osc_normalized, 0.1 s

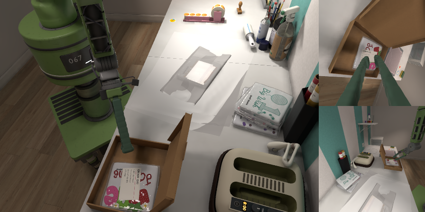R 630 -9 146, 60 -20 -77, 77 -8 63, 19. Camera 1127 -90 886, -60 29 -75, 52 85 -9

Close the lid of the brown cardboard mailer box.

[0.059, 0.070, 0.120, -0.078, 0.016, -0.018, 1.00]
